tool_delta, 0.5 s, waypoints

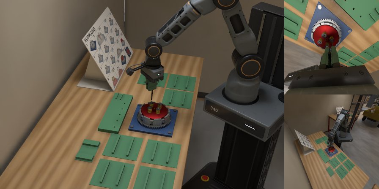R 73 919 1411, 0 100 0, -55 0 84, 4. Base. Camera 1088, 2 56 83, 100 -4 0

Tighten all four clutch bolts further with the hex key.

R500500513500500499496 B500500500
